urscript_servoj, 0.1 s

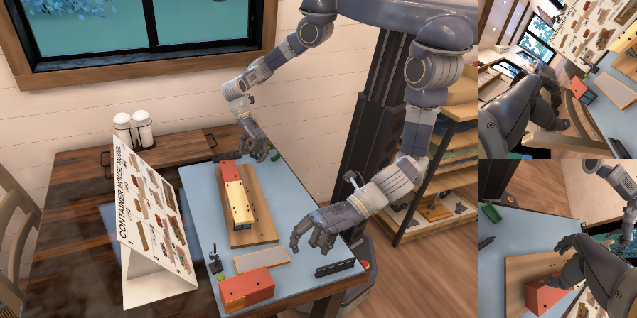R joints 68 47 -93 102 79 -77 -93, 388 -138 123, 31 7 -95, -45 89 -8, 57, tips 15 11 124, 24 83 125, 6 83 125, -10 40 66, -21 39 60. L joints 72 11 -51 105 39 -58 -48, 522 296 177, 43 9 -90, -84 39 -37, 68, tips 16 -5 125, 24 -88 126, 6 -88 126, -10 -40 66, -22 -39 59. Torso joints 638. Base. Camera 919 585 787, -44 -66 -61, -84 55 1
servoj([1.1792, 0.8228, -1.6293, 1.7742, 1.3736, -1.3467, -1.6161]) # right
rq_move(102) # right
set_thumb([0.015, 0.011, 0.124]) # right
set_index([0.024, 0.083, 0.125]) # right
set_middle([0.006, 0.083, 0.125]) # right
set_ring([-0.010, 0.040, 0.066]) # right
set_little([-0.021, 0.039, 0.060]) # right
servoj([1.2499, 0.1872, -0.8916, 1.8259, 0.6720, -1.0094, -0.8389]) # left
rq_move(73) # left
set_thumb([0.016, -0.005, 0.125]) # left
set_index([0.024, -0.088, 0.126]) # left
set_middle([0.006, -0.088, 0.126]) # left
set_ring([-0.010, -0.040, 0.066]) # left
set_little([-0.022, -0.039, 0.059]) # left
set_torso([0.638])
set_base([0.000, 0.000, 0.0000])

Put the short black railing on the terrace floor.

servoj([1.0738, 0.9042, -1.6184, 1.7186, 1.4366, -1.4690, -1.7409]) # right
set_thumb([0.015, 0.010, 0.124]) # right
set_thumb([0.016, -0.004, 0.124]) # left
set_index([0.024, -0.089, 0.126]) # left
set_middle([0.006, -0.089, 0.126]) # left
set_base([0.000, 0.000, -0.0001])
